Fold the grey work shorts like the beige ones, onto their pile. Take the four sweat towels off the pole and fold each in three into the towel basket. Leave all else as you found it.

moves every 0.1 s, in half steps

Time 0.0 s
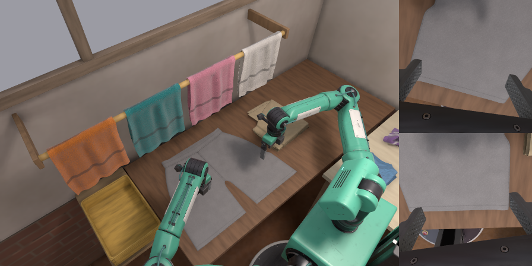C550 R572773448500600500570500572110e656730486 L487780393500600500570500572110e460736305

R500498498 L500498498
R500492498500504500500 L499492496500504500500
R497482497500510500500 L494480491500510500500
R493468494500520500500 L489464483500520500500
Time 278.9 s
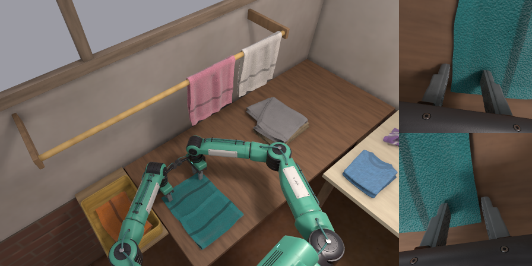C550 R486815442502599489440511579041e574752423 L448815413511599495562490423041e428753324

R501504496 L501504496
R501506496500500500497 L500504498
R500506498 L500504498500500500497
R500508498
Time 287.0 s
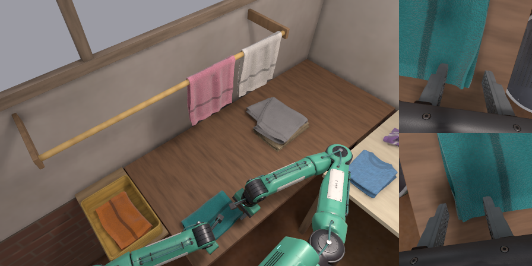C550 R531805385474597501438482576045e632749417 L495805356504597526562517423045e409750303

R500498498
hold
hold
hold
L500500500
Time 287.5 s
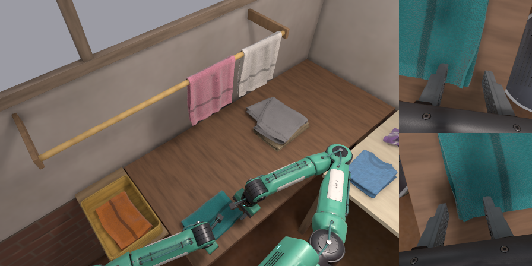C550 R531805385474597501438483576045e632749417 L495805356505597525562517423045e409750302

hold
hold
hold
R496484499499502496500 L498486500496498499500
R494470501496502491504 L498470502492498500504e503476507
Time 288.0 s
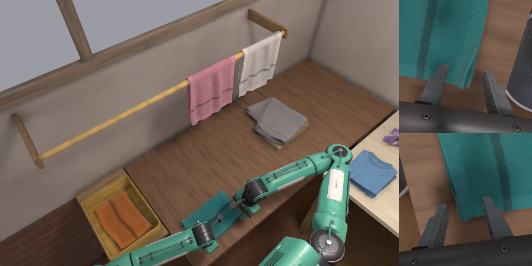C550 R531804385475597501438483577045e632749417 L495805356505597524562516424045e409750303

R491456506495502485500 L494454507488500499500
R488450510496502483503 L489448512484500499500
R483452515495500485500 L486452516484498499500
R477458522495500487500 L481458523486498499503
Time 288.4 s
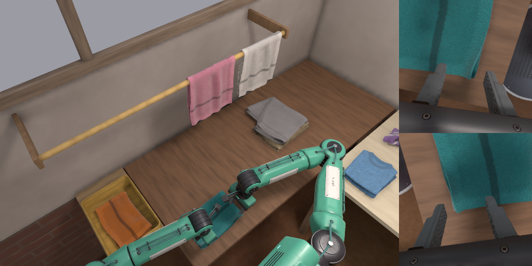C550 R528795388486599497437493578051e624744420 L493795359505599514563507423049e410743305

R473464529494500489500 L477464530488500497500
R470468535494500489503 L472468535490500498500
R467474540496500491500 L465472540490500498500
R464478543496500491500e455486509 L462476543490500498500
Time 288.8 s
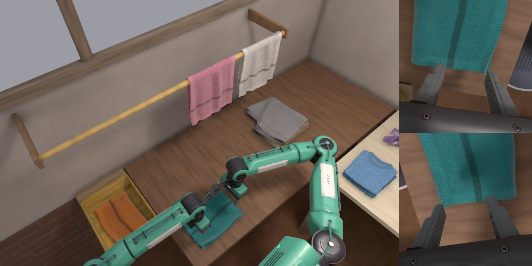C550 R522788396494600493437502578054e615741422 L487788367507600505563500423052e411740306

R469484538497500493500e462488506 L467486538492500498500e507492508
R475490529499500496500e468496505 L475492529494500499503
R489494514e481498502 L487496514
R495498503
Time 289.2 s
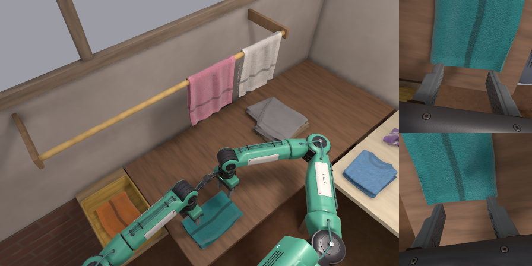C550 R517786402498600491437506578054e609739423 L481786373508600500563495423055e412739307

R500500498500500500500
hold
hold
hold
R496504501 L495506505500500498500
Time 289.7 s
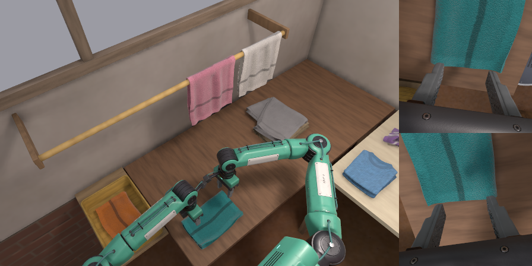C550 R517787403498600491437506578054e609739423 L481786373508600501563495423055e412739307

R491512506500500498500 L492514510498500498500
R487524514499500496500 L486524517
R486532516 L485532521496502499500
R487534514497502497500 L486536519497502497500
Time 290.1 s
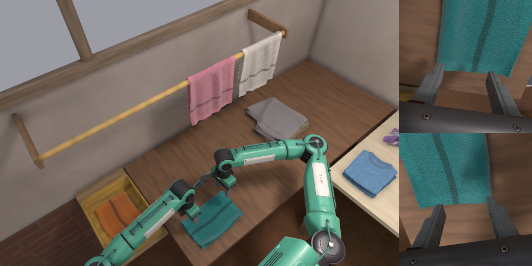C550 R514791405500600490437508578054e606741424 L479791377510600499563493422055e413743308

R487536514497502497500 L486536517497502497500
R489536512498500498500 L487536514497500497500
R492538509499500496500 L491536512496500499500
R494536507 L494538509496502499500
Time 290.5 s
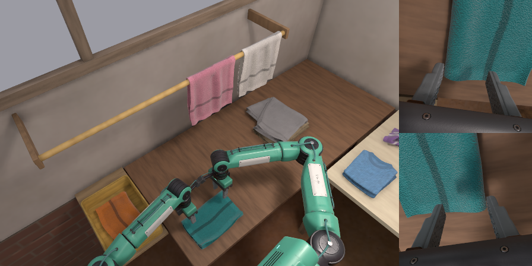C550 R512800408503599488438511578054e603745425 L476799381511599495562489422055e414748310

R495538505498500498500 L494540507497502497500
R498540502498500498500e489514502 L495540503
R498538500498500498500e492512500 L498538500498500500500
R500530498 L500530498
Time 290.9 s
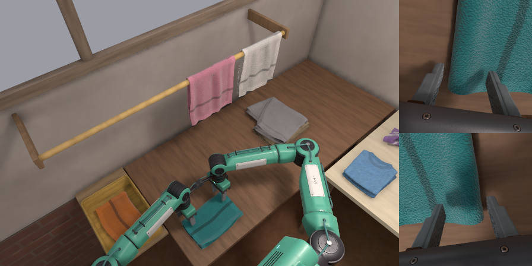C550 R511808409505599487438513578054e602748425 L475808382512599493561487422055e415753310

R500522498 L500522498
R500512498 L500512498
hold
hold
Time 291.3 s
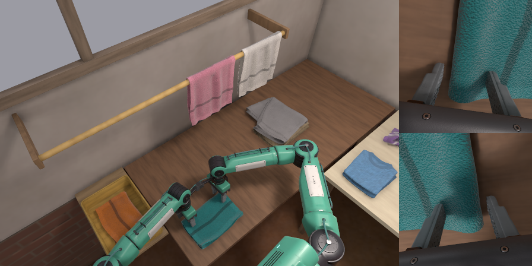C550 R511812409505599486438513578054e602750425 L475812382512599493561487422055e415754310

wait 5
R500500498
R501504496 L501502496
R501506496 L501506496
R501506496 L501508496
